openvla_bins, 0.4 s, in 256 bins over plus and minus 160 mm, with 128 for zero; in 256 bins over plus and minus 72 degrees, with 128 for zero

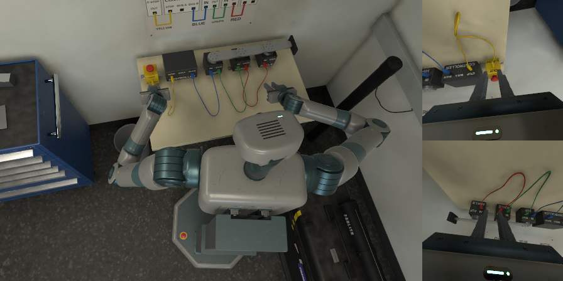R 294 -277 1465, -23 -48 85, -97 18 -16, 28. L -281 -258 1424, -22 -42 88, -97 18 -16, 28. Base. Camera 1395, 8 -35 -93

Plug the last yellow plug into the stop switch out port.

128 128 128 128 128 128 55 129 131 124 128 128 128 55 128 128 128
